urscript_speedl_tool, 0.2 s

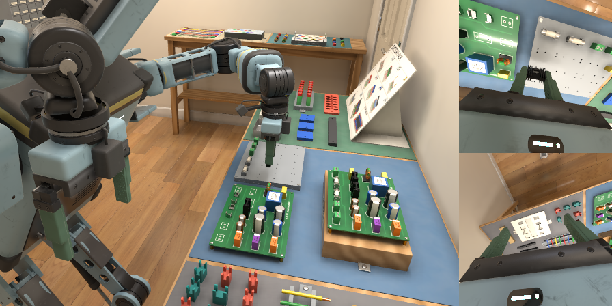R -165 305 385, 0 100 0, 33 0 94, 110. L 120 485 893, 0 100 1, 22 -1 97, 33. Base. Camera 1423, 1 47 88, 100 -2 0

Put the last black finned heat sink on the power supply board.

speedl(in_tool([0.000, 0.000, 0.000, 0.00, 0.00, 0.00]), a=5) # right
rq_move(0) # right
speedl(in_tool([0.044, -0.231, 0.000, 0.00, 0.00, 0.00]), a=5) # left
rq_move(191) # left
set_base([0.000, 0.000, 0.00])
